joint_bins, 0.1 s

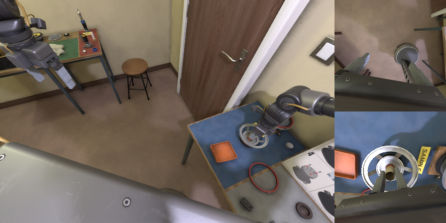R joints 83 34 -116 79 -59 0 -99, 558 -325 850, 0 0 -100, 82 -57 0, 27. L joints -6 127 14 128 -70 32 141, 348 460 1208, 0 0 -100, 0 -100 0, 110. Torso joints 822. Camera 120 20 1508, 57 16 -81, 27 -96 0

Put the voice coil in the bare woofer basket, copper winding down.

127 128 128 127 129 128 128 41 128 128 128 128 128 128 128 255 128
